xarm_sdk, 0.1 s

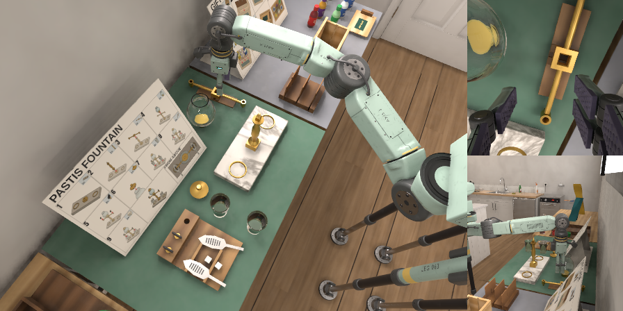R 856 -214 117, -1 0 -100, 18 -98 0, 58. Base. Camera 625 422 961, 11 -42 -90, -94 -34 4
arm.set_servo_cartesian([855.8, -214.5, 117.5, -179.8, 0.4, 10.2])
arm.set_gripper_position(409)
base.move(0.0, 0.0, 0.0)

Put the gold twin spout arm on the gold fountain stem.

arm.set_servo_cartesian([873.0, -230.0, 99.5, -180.1, -0.3, 0.7])
base.move(-0.2, 0.1, 0.0)
